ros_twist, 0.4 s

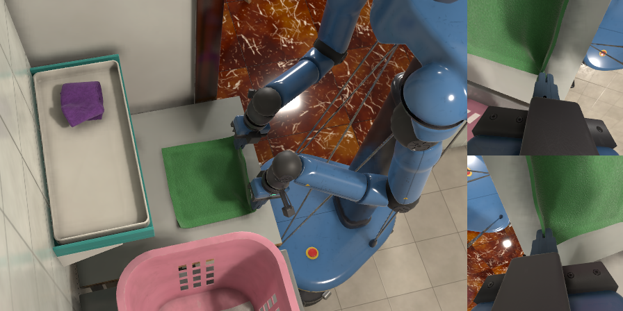R 361 -56 897, 26 0 -97, 97 0 26, 3. L 361 134 896, 26 0 -97, -97 -3 -26, 2. Base. Camera 680 728 2514, -16 -41 -90, -97 24 6

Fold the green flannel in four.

right_twist: {linear: {x: -0.016, y: 0.000, z: -0.017}, angular: {x: 0.00, y: 0.02, z: 0.00}}
right_gripper: {position: 0.000}
left_twist: {linear: {x: -0.016, y: 0.000, z: -0.015}, angular: {x: 0.02, y: 0.03, z: 0.00}}
left_gripper: {position: 0.000}
cmd_vel: {linear: {x: 0.000, y: 0.000}, angular: {z: 0.000}}
